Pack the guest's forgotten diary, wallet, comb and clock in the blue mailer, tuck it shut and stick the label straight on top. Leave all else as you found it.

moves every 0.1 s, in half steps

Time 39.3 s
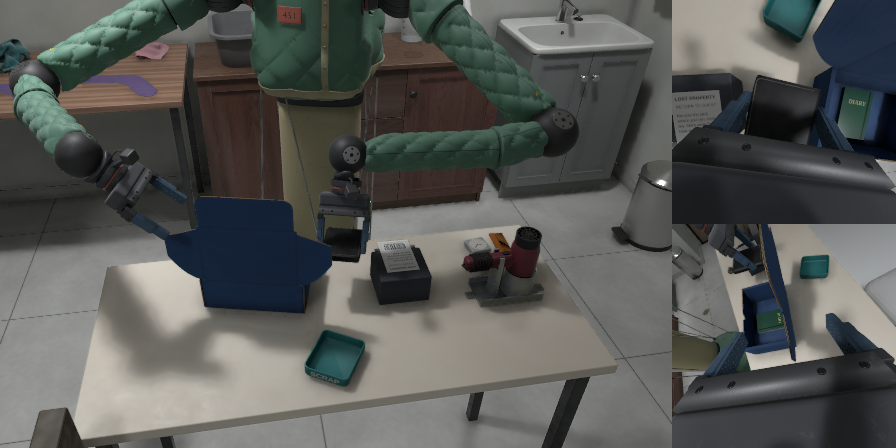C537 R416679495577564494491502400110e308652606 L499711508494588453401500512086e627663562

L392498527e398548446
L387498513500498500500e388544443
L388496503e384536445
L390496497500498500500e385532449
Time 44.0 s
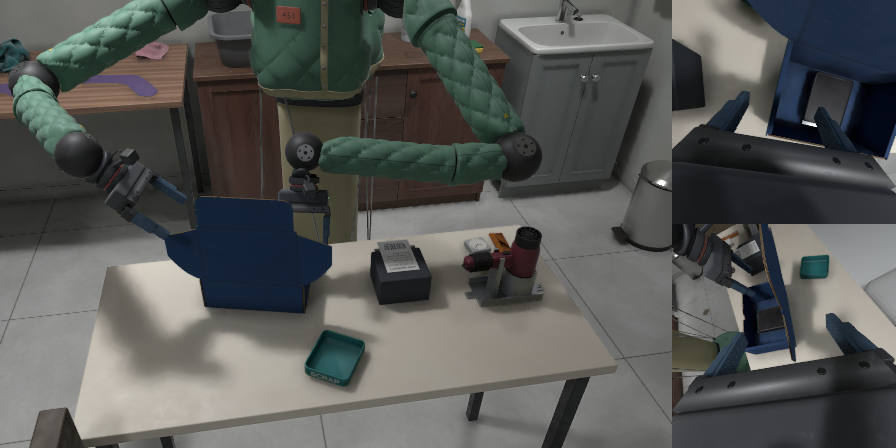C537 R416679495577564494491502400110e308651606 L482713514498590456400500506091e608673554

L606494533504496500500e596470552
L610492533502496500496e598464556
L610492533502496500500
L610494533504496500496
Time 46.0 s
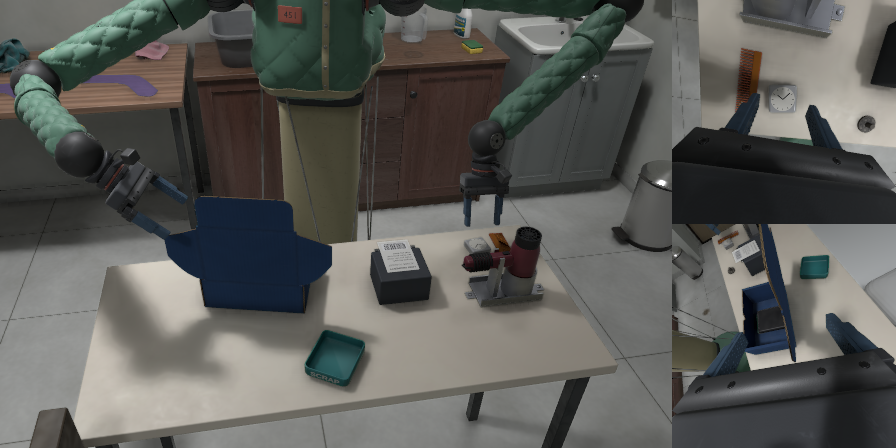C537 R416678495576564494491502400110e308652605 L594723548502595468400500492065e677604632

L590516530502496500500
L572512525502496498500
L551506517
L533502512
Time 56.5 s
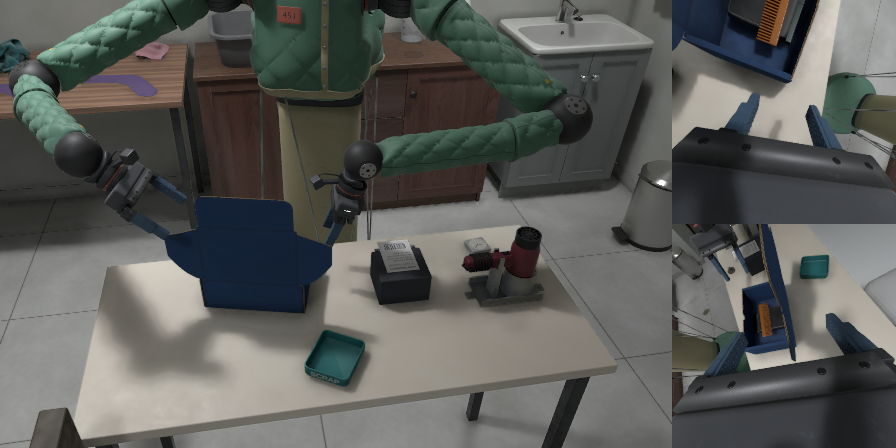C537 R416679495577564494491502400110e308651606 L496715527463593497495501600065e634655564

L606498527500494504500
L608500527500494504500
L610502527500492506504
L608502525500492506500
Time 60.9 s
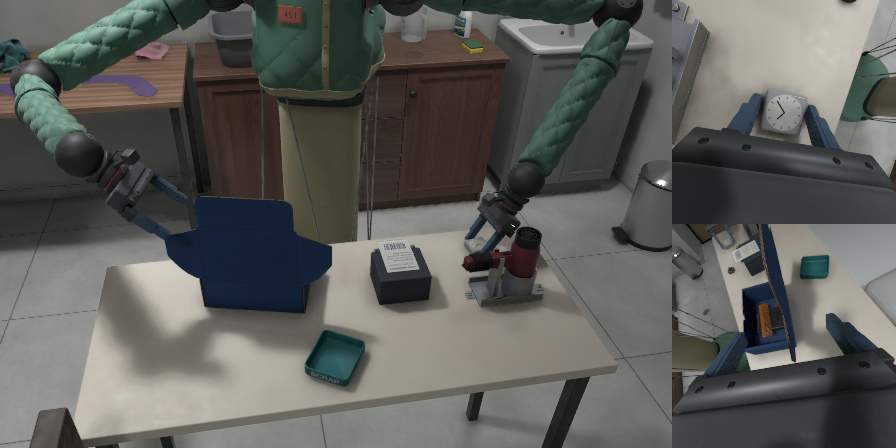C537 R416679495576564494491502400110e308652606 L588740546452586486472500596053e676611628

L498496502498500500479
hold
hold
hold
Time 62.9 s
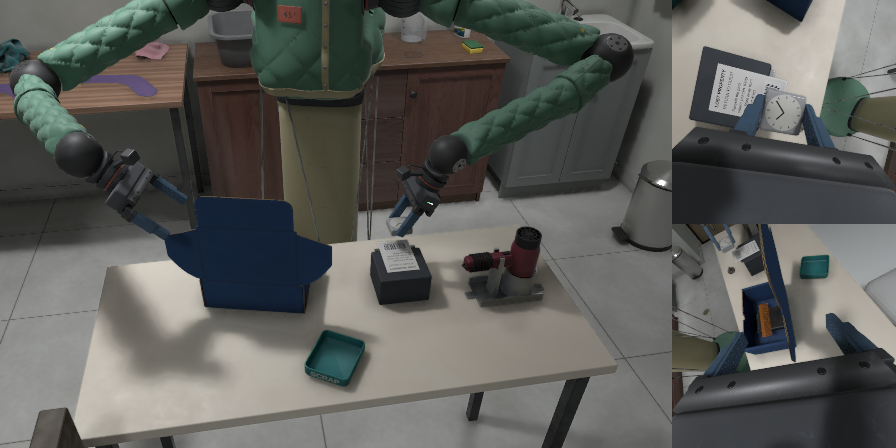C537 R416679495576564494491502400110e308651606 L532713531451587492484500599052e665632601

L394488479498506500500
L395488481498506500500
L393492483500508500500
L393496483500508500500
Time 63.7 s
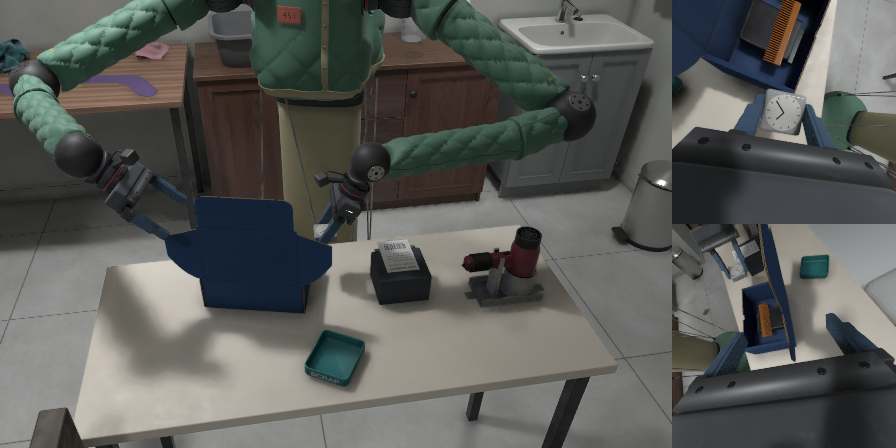C537 R416679495577564494491502400110e308651606 L487711523451587496493500600052e636654566

L395498483500506500500
L395496483500506500500
L397496483500506500500e402526434
L399496484500506502500e402518438
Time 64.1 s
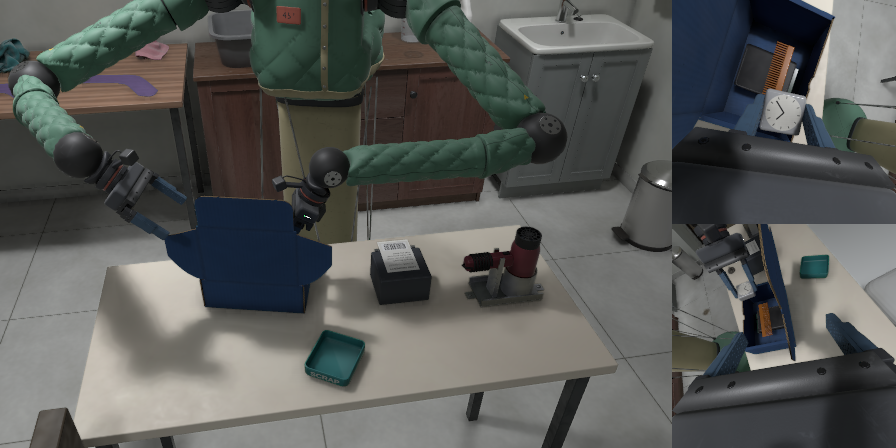C537 R416679495577564494491502400110e308651606 L465711519451587499497499600052e617661552

L411496486498506502500e411516450
L429498489498504500500
L451498493500502500500
L472496498500502500500
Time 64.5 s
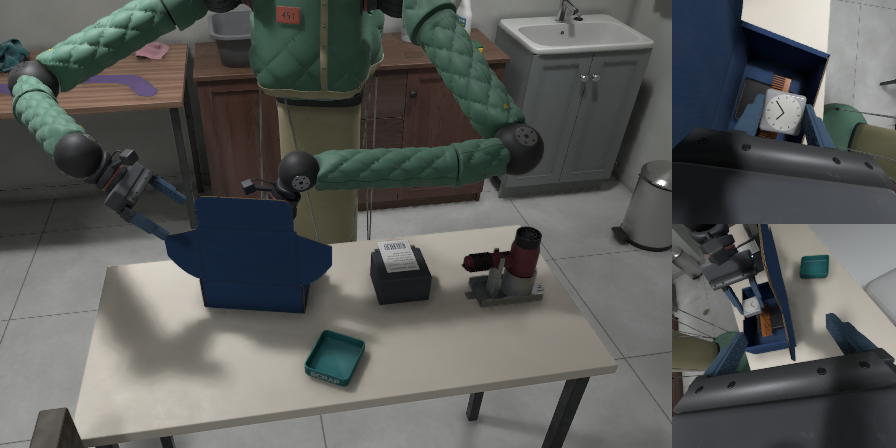C537 R416679495577564494491502400110e308651606 L451711516451587500500499600052e602664544

L490496499
hold
hold
hold
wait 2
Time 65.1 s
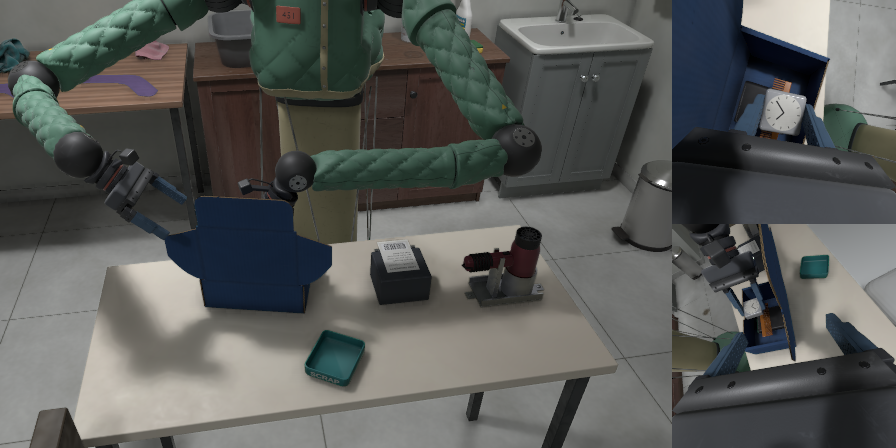C537 R416679495577564494491502400110e308651606 L450711516451587500500500600052e600664543

L504498502
L506498502
hold
hold
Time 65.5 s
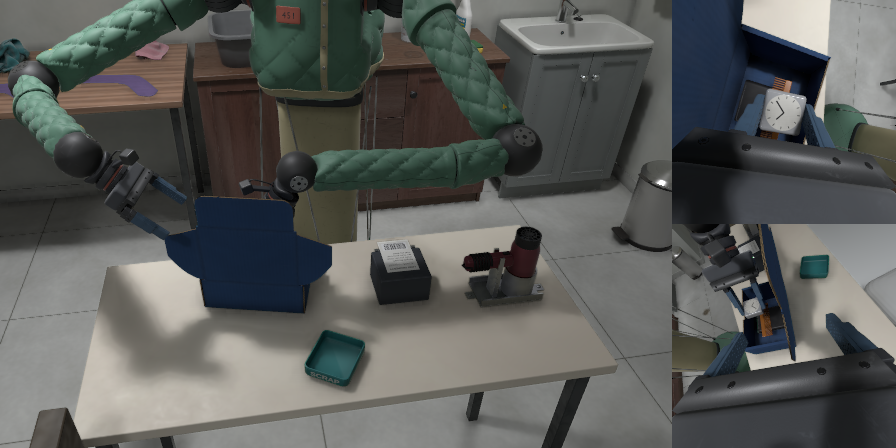C537 R416679495577564494491502400110e308651606 L450711516451587500500500600052e601664544

hold
L502504500
L506516500
L508534497500500502500
L510546495
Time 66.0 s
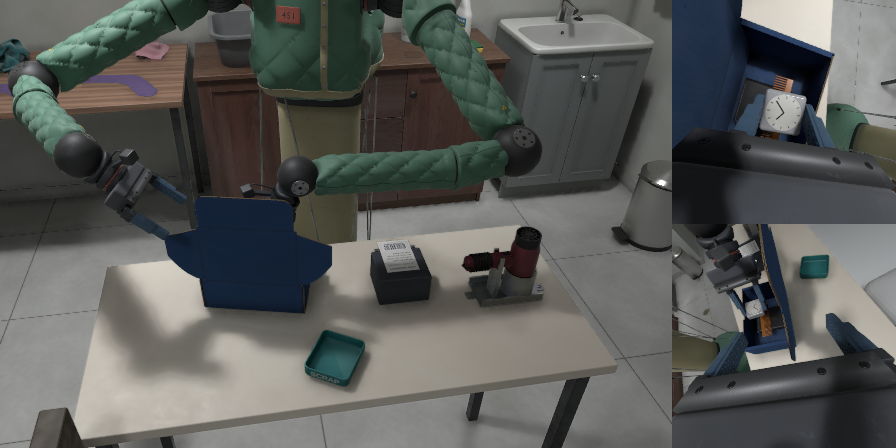C537 R416679495577564494491502400110e308651606 L451715515450587500500500600052e601665545

L508554495
L504552496
L502542498
L502530500
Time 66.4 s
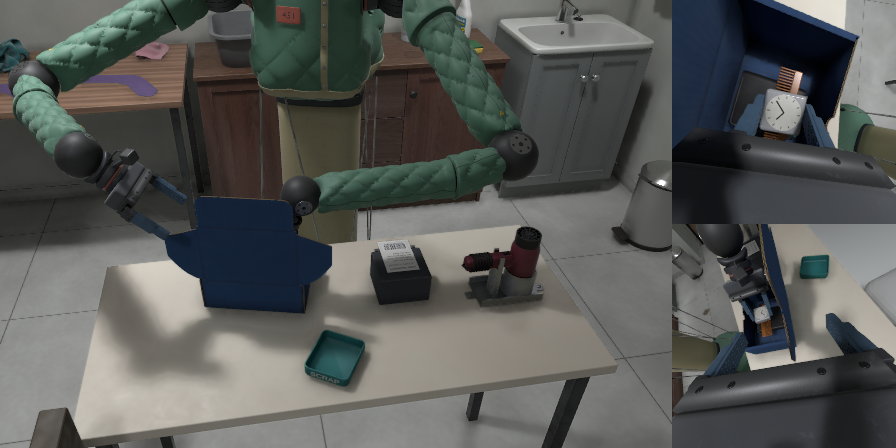C537 R416679495577564494491502400110e308651606 L452726514450587501501500600052e601670547

L502522500
L502516500500502500518
L502508502
hold
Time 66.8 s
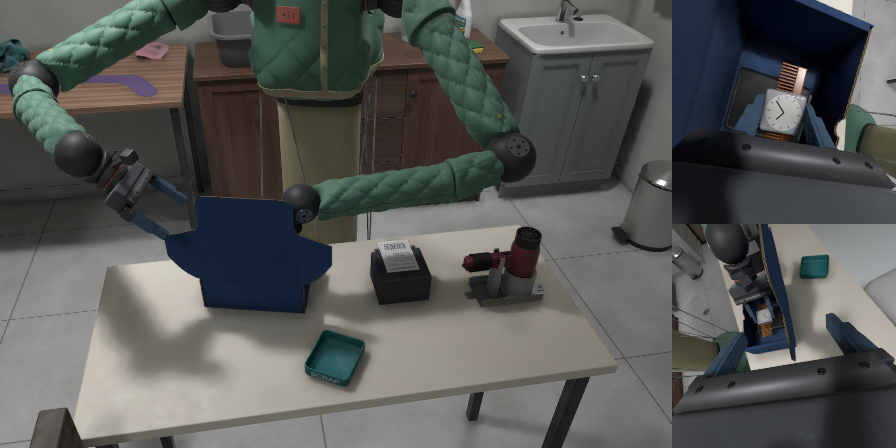C537 R416679495577564494491502400110e308651606 L452730514450587501501500600052e600671548

hold
hold
hold
L502496502
L502488504
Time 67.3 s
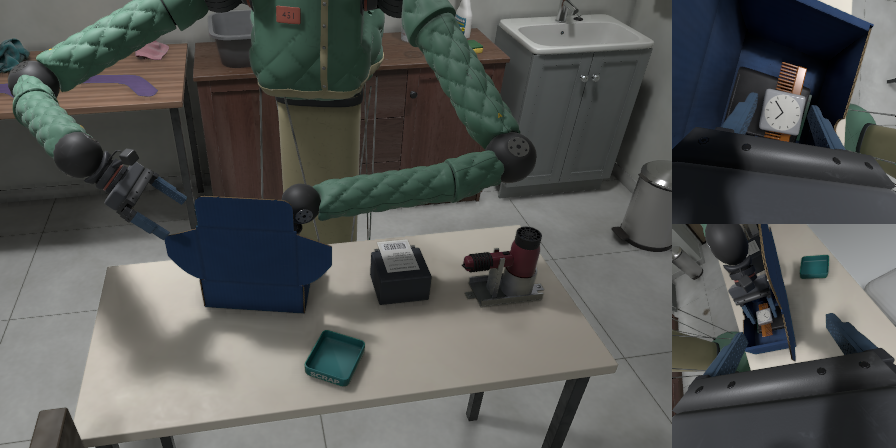C537 R416679495577564494491502400110e308651606 L452730514450587501501499600070e600672548

L502476506
L503454510
L507434512498500502497
L515414511498500504500e519464489
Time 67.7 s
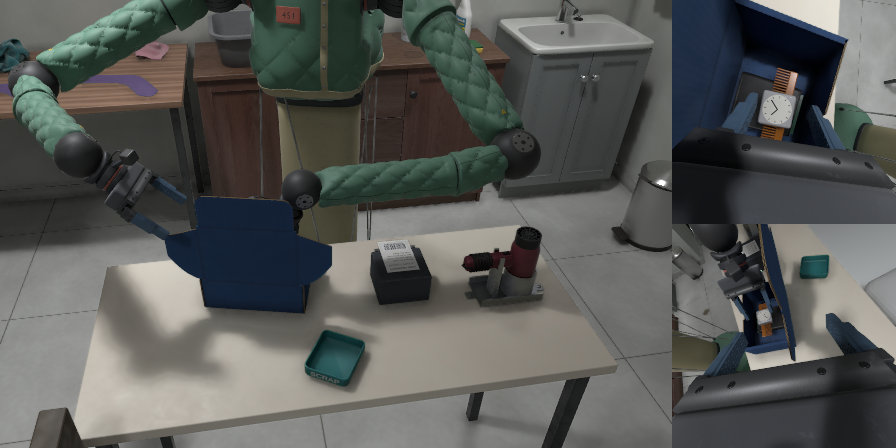C537 R416679495577564494491502400110e308651606 L452720515449586500501500600070e602669547

L525404508500500506500
L538396502503502510497
L548400497503504512493
L554400493501504514500
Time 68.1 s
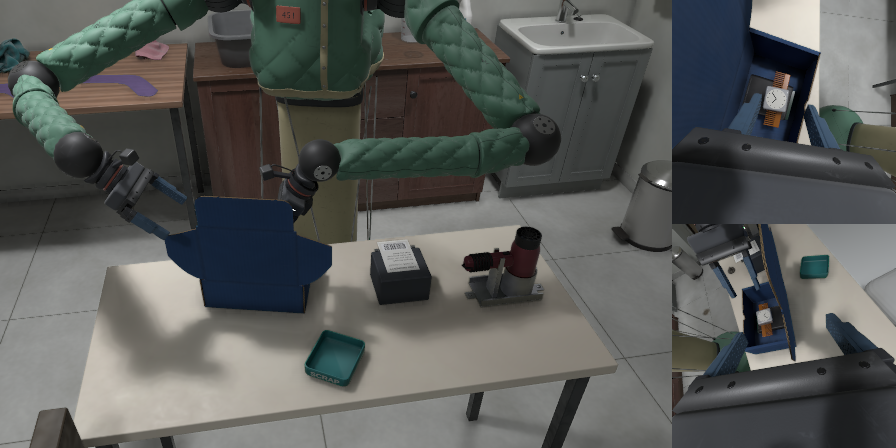C537 R416679495577564494491502400110e308651606 L460699515444583502503500600060e612660548

L552400491501504514496
L553400487501504516500
L553402483501504516495
L554406470501504516500
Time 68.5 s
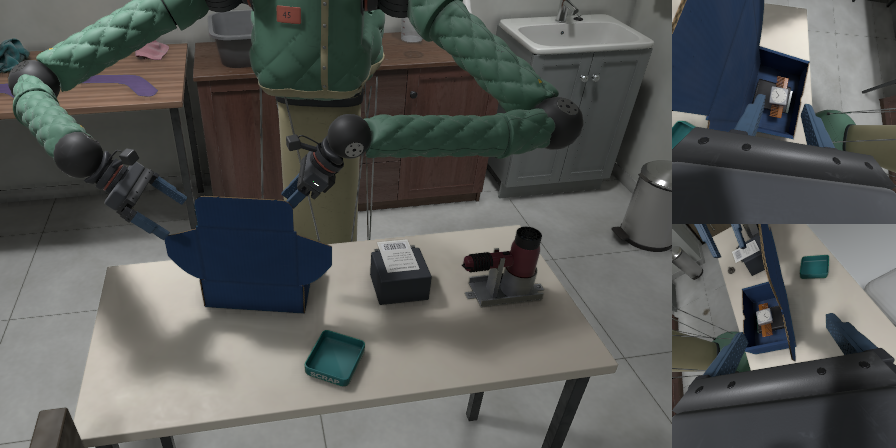C537 R416679495577564494491502400110e308651606 L471679512435576504505500600051e623652552

L553408458501504518500e537466516
L551420445501504518500
L546432437501504516500
L538446435501504514500
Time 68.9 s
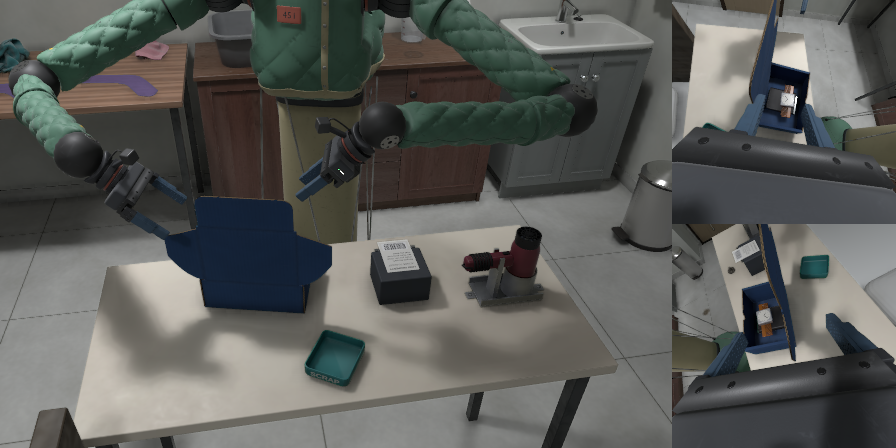C537 R416679495577564494491502400110e308651606 L481664500427568506508500600051e631645556

L528462442499504512500
L519476457
L510488475500500504500
L505492490
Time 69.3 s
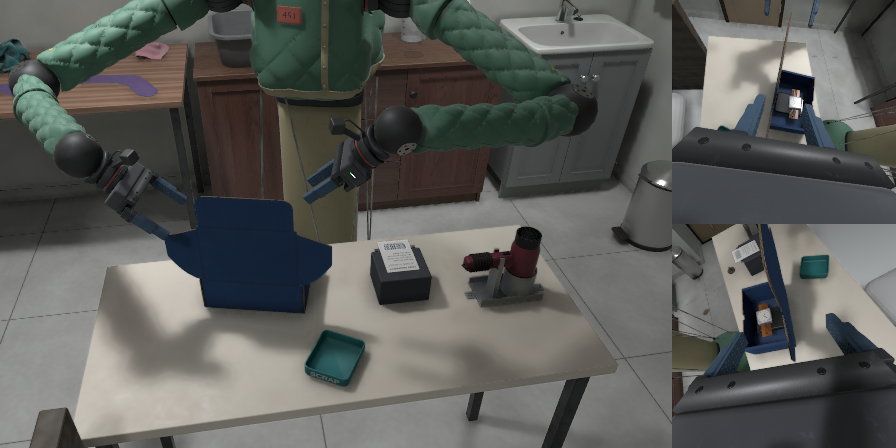C537 R416679495577564494491502400110e308651606 L484660491424564507509500600051e631645556

hold
hold
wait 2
R506502502500500500492 L494502502
R512510501500500500470 L486508505
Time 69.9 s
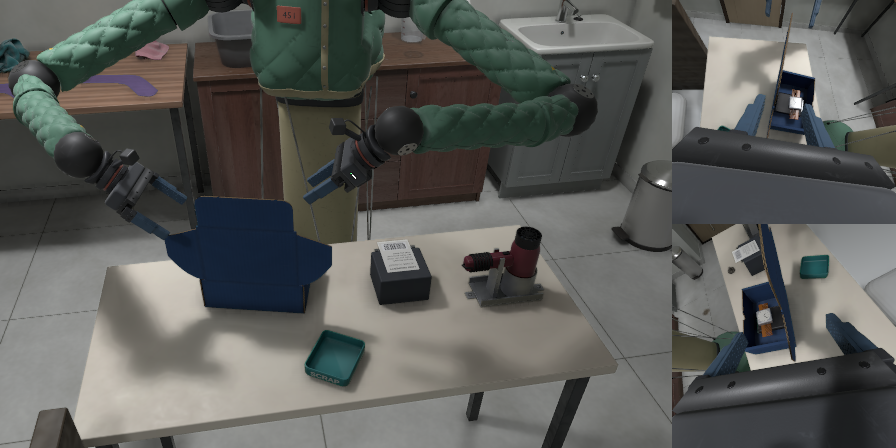C537 R416679495577564494491502400104e308651606 L484660491424564507509500600051e631645556

R524520500 L476516508
R532528500498500500473 L471520510
R538536500 L465524510
R538538502498502502475 L461524511
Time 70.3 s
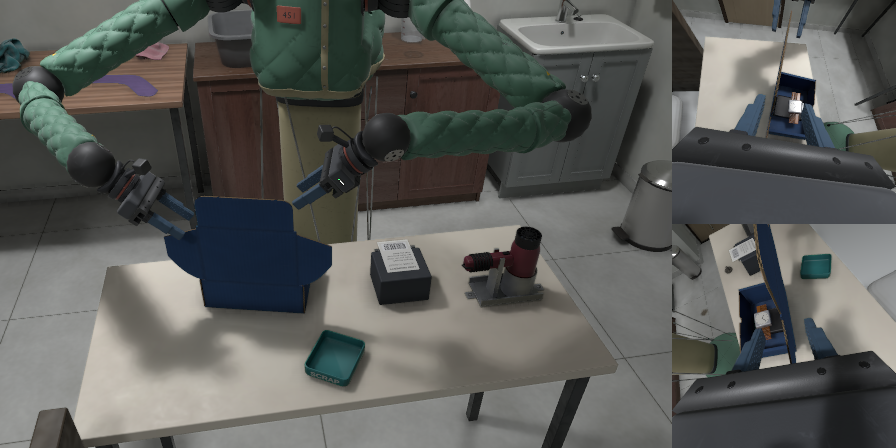C537 R422685494577564494491501400056e311655604 L478664493424564507509500600051e627648554

R538536500 L461524511
R536532500498500500491 L465522512
R528524500498500500500 L475516510
R518514503 L482510507
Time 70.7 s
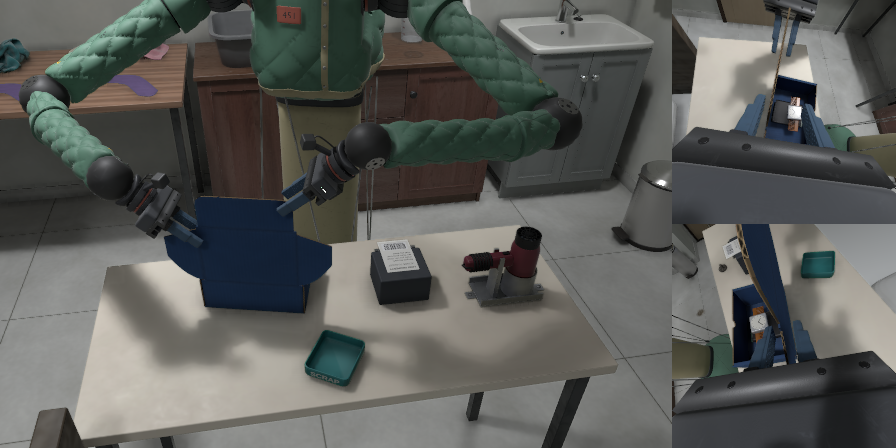C537 R429692494576564493491500400026e314659602 L470670494424564507510500600051e622652551

R510504501 L492504505
hold
L502496502
R500496502500500500474
hold
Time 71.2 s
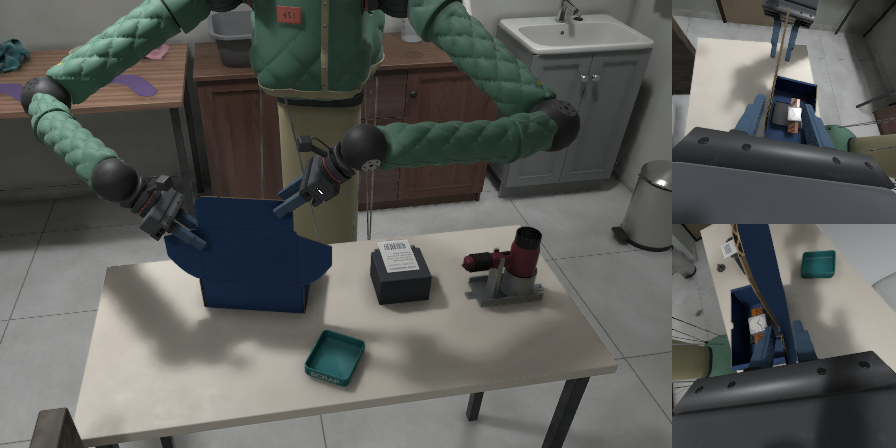C537 R430693494576564493490500400026e314660601 L469670495424564507509500600051e621652551

hold
hold
hold
hold
L502498504
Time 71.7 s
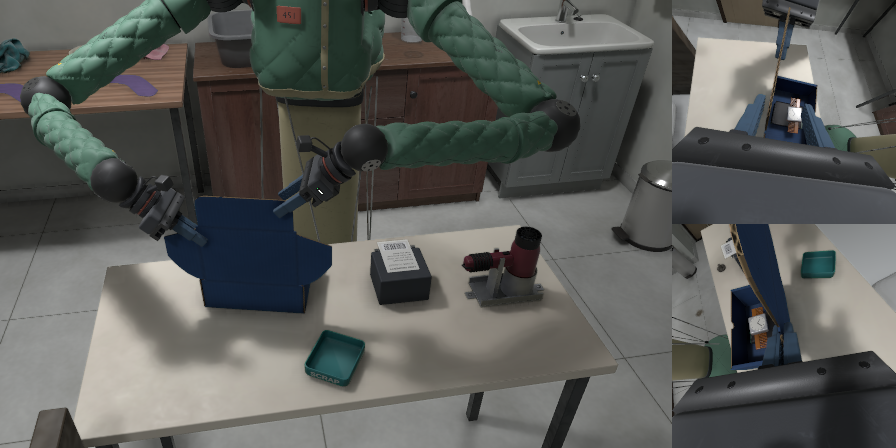C537 R430693494576564493490500400003e314660601 L469670495424564507509500600051e621652551

L503498510
L503498520
L504498534
L505502546e513500509
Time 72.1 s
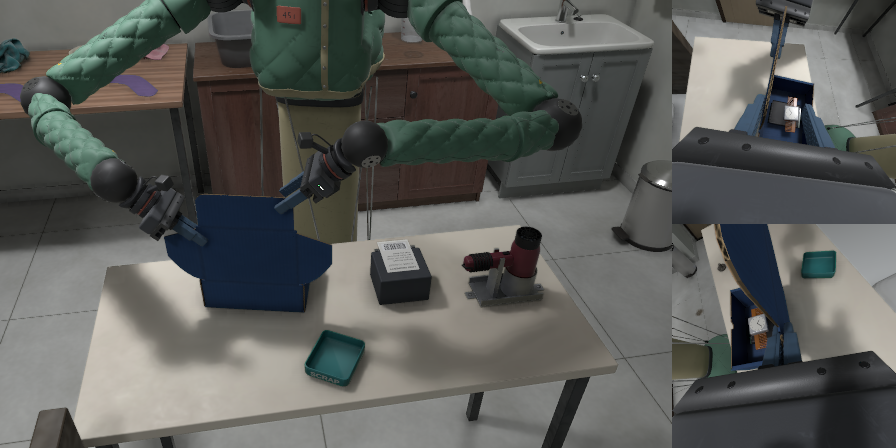C537 R430693494576564493491500400003e314660601 L469670499424564507509500600052e623652552

L505510550
L507520550500502500497
L507532546
L507540540
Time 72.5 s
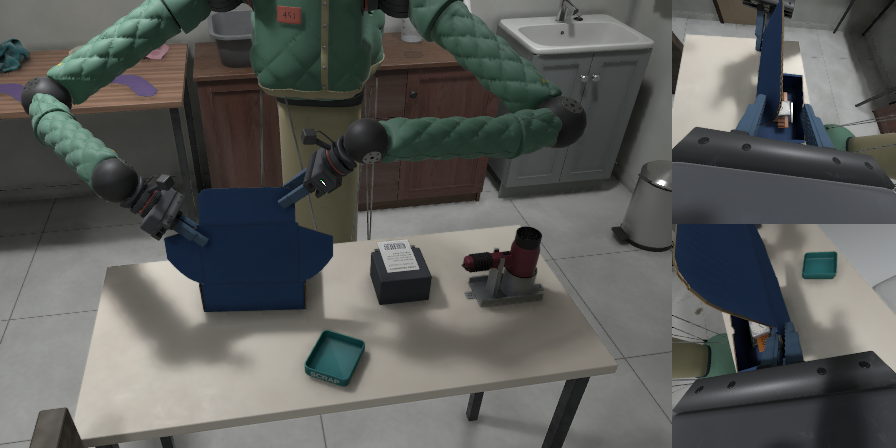C537 R430693494576564493492499400006e315660601 L470674508423564506510502600050e627653556

L504548532
L502552524
L501546516
L503540510
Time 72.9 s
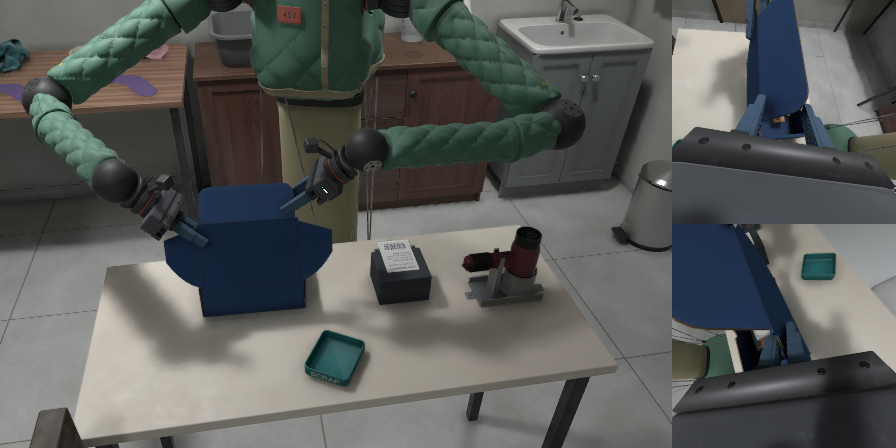C537 R430693494577564492492498400010e315661602 L471681511423563506510503599050e628656559

L506526504
R498494500506504502516 L514514499506500496497
L529498490
L547488481504500498495
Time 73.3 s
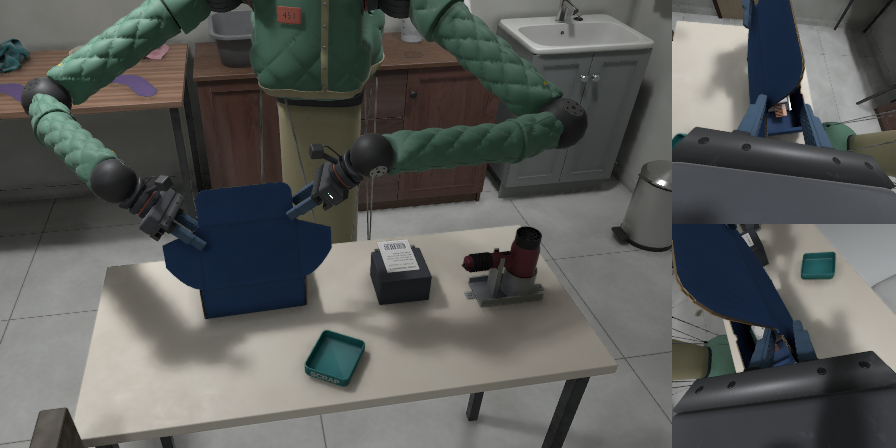C537 R430693494577564493491500400026e314660601 L475683509423564506509501600045e630656561

L556480468502500496500
L558480460499500492492
L547488447499500482500
L530498438498500474494
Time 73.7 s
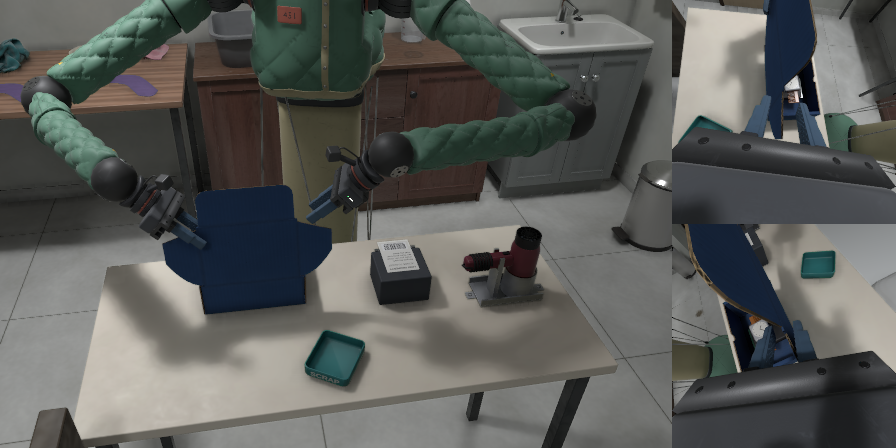C537 R430693494576564492490500401026e314660601 L485680499429570506510500600031e633651561

R496500502500500502500 L518506437498500470500e460470446
R488500503500500506500 L512514445496500472500e463474452
R478500503501500512500 L510526465497500480500
R470498506501500516500 L507536482497498488496
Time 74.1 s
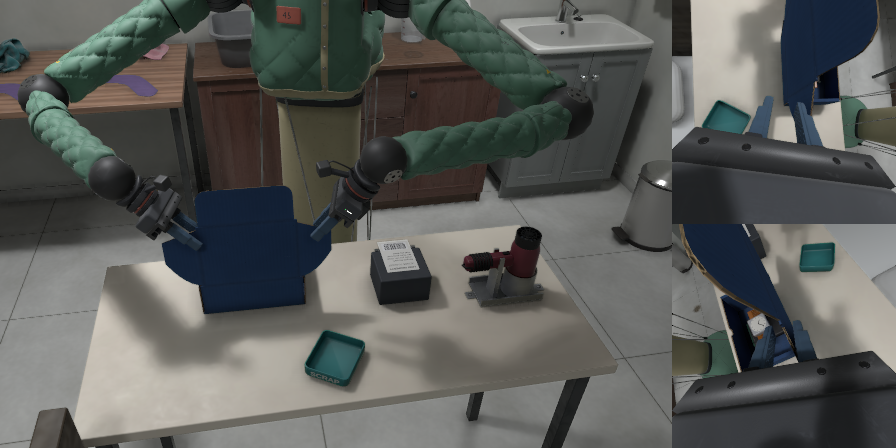C537 R427694494572569493490500400026e313658601 L488685489442581505510500600026e628646553

R464498508501500520500 L506544494
R460498509501500522500 L504546500
R460500507501500522500 L502538504500500500500
R464500504501500520500 L500524502
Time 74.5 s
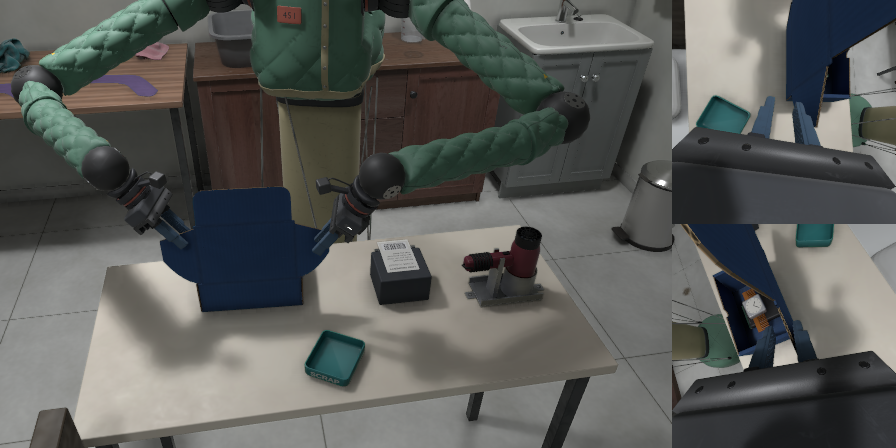C537 R419694495562578494490500400026e311653602 L488693489443582505509501600027e627649554

R474500504501500514500 L500510502
R484500503501500510500 L500502502
R492496503
hold
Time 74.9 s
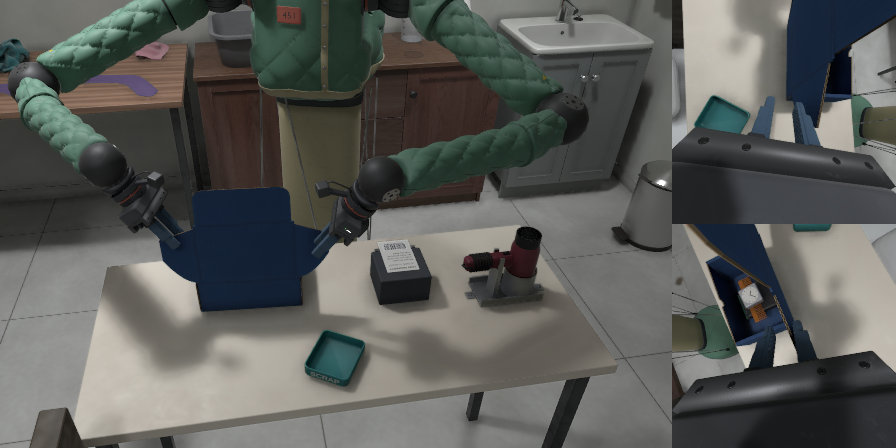C537 R415694495557582494490500400026e310650601 L488695488443582505509501600027e626650554

hold
R502498502500500500474 L502496502500500500473
hold
hold
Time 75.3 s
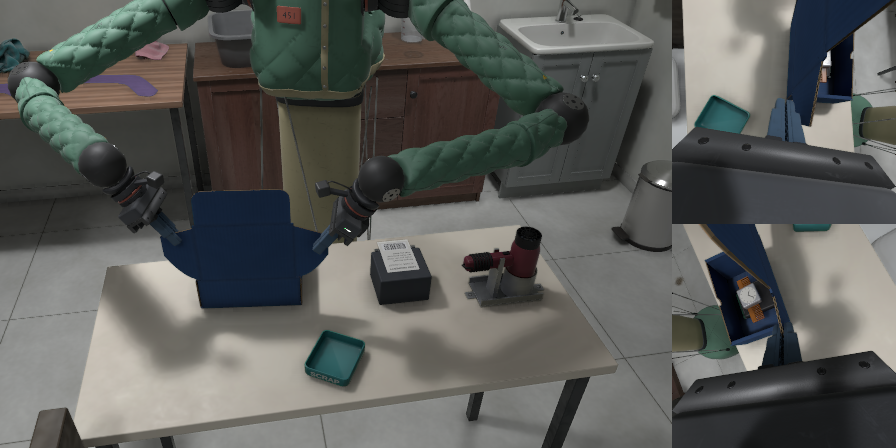C537 R415694495557582494490499400003e310650601 L488694488443582505509500600000e626649554

hold
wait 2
L500488502
L498476502
L496454500
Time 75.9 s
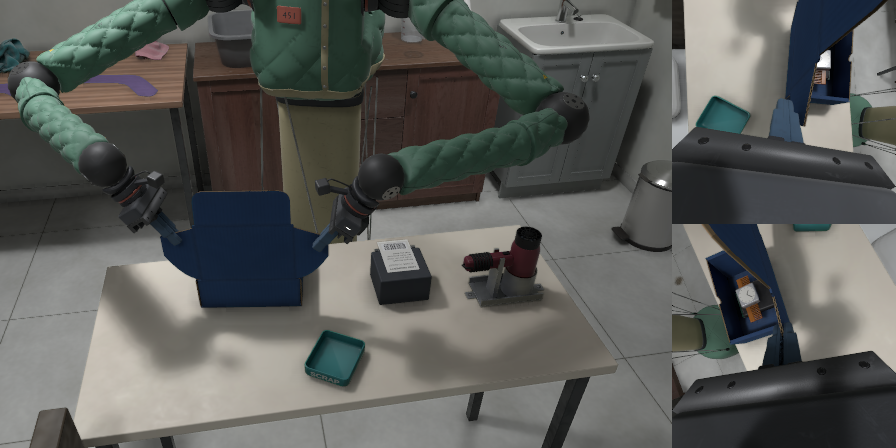C537 R415694495557582494490499400002e310650602 L488692488443582505509501600000e626649553

L494436500
L484414501
L472404504500498500500
L446414505498492500500
